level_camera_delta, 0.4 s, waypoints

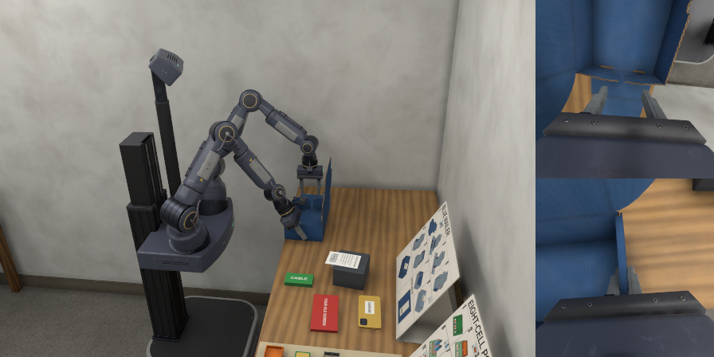R 87 1104 1647, 50 86 -11, -22 0 -98, 10. L 132 1039 1897, 0 100 -4, -99 0 16, 62. Base. Camera 1127, -3 45 89, 100 6 0

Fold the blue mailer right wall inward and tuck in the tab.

R492502447500498499491 L497523531500422502449 B500500500
